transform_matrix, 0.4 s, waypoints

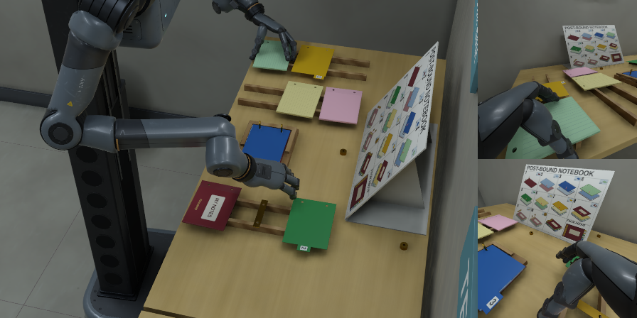R 382 -185 64, -9 47 -88, 99 9 -5, 96, tips 17 -12 122, 29 104 124, 6 106 125, -18 106 121. L 309 398 26, 8 -57 -81, -99 7 -15, 96, tips 18 15 121, 28 -99 125, 6 -107 124, -18 -106 121. Base. Camera 552 -1443 1288, -14 73 -67, 98 17 -2
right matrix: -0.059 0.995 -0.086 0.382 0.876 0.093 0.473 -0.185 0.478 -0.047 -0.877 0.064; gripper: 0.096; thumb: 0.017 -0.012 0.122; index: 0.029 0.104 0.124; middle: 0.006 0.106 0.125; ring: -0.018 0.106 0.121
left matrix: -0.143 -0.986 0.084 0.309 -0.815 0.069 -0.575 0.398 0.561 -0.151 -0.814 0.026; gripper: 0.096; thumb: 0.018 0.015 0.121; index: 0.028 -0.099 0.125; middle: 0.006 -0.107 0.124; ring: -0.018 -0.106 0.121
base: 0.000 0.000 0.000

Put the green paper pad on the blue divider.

right matrix: -0.059 0.995 -0.086 0.383 0.876 0.093 0.473 -0.185 0.478 -0.047 -0.877 0.064; index: 0.029 0.106 0.124; middle: 0.006 0.107 0.125
left matrix: -0.143 -0.986 0.085 0.310 -0.815 0.069 -0.576 0.398 0.562 -0.151 -0.813 0.029; gripper: 0.083; thumb: 0.017 0.007 0.123; index: 0.028 -0.096 0.125; middle: 0.006 -0.102 0.125; ring: -0.017 -0.105 0.121
